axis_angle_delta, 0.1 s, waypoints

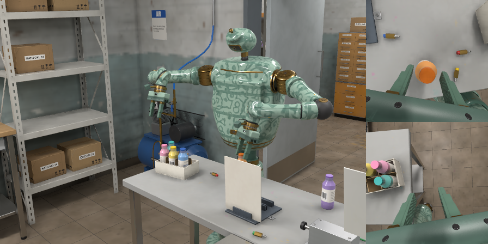R 429 -318 242, 35 0 -94, 1 -100 0, 44. L 448 213 132, 28 -16 -95, -50 -87 0, 52. Base. Camera 1972 1072 765, -76 -59 -26, -61 79 -3

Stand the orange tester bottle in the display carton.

right position: -0.1 0.0 0.0
left position: 0.0 0.0 -0.2; rotation: 0.17 -0.08 -0.98 0.9
base: 0.0 0.0 0.0
